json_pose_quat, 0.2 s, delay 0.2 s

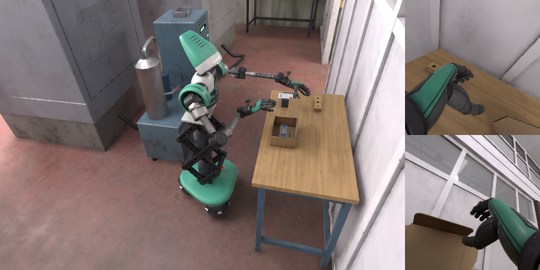R 508 -31 267, 98 4 -17, 17 -21 96, 58, tips 15 11 125, 21 84 126, 4 83 126, -12 82 122, -29 84 110. L 700 271 189, 52 -63 -57, -77 -64 0, 75, tips 15 -2 125, 21 -92 126, 4 -92 125, -12 -94 122, -27 -91 108. Base. Camera 610 -1593 1302, -29 72 -63, 95 30 -9
{"right": {"position": [0.508, -0.031, 0.267], "rotation": [0.393, 0.588, 0.489, 0.511], "gripper": 0.058, "thumb": [0.015, 0.011, 0.125], "index": [0.021, 0.084, 0.126], "middle": [0.004, 0.083, 0.126], "ring": [-0.012, 0.082, 0.122], "little": [-0.029, 0.084, 0.110]}, "left": {"position": [0.700, 0.271, 0.189], "rotation": [0.198, 0.801, -0.377, 0.420], "gripper": 0.075, "thumb": [0.015, -0.002, 0.125], "index": [0.021, -0.092, 0.126], "middle": [0.004, -0.092, 0.125], "ring": [-0.012, -0.094, 0.122], "little": [-0.027, -0.091, 0.108]}, "base": [0.000, 0.000, 0.000]}

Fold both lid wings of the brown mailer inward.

{"right": {"position": [0.491, -0.083, 0.278], "rotation": [0.280, 0.676, 0.441, 0.519], "gripper": 0.077, "thumb": [0.015, 0.000, 0.125], "index": [0.021, 0.092, 0.125], "middle": [0.004, 0.093, 0.126], "ring": [-0.012, 0.094, 0.122], "little": [-0.027, 0.094, 0.107]}, "left": {"position": [0.703, 0.270, 0.184], "rotation": [0.180, 0.815, -0.344, 0.431], "gripper": 0.077, "thumb": [0.015, 0.000, 0.124], "index": [0.021, -0.093, 0.126], "middle": [0.004, -0.093, 0.125], "ring": [-0.013, -0.095, 0.122], "little": [-0.027, -0.095, 0.107]}}
